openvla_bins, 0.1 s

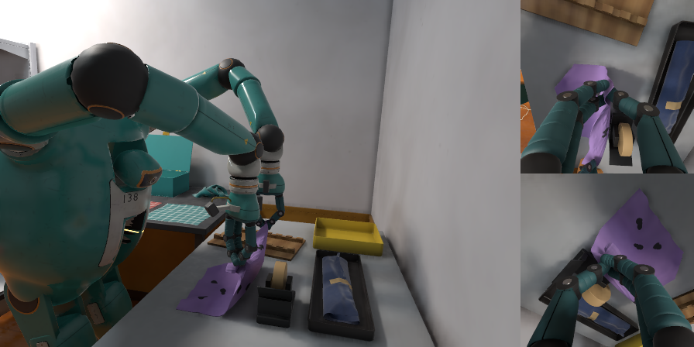R -42 181 716, -5 98 17, -59 -17 79, 0, tips 0 -4 145, 12 -1 144, -12 7 147. L 17 138 913, -3 97 24, 99 7 -14, 0, tips 0 5 145, 12 -5 147, -12 -2 147. Base. Camera 420, 5 -99 -17

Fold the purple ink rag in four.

127 128 128 128 128 128 0 128 128 128 128 128 128 128 128 128 127 127 128 128 128 128 0 128 128 128 128 128 128 128 128 128 128 128 128
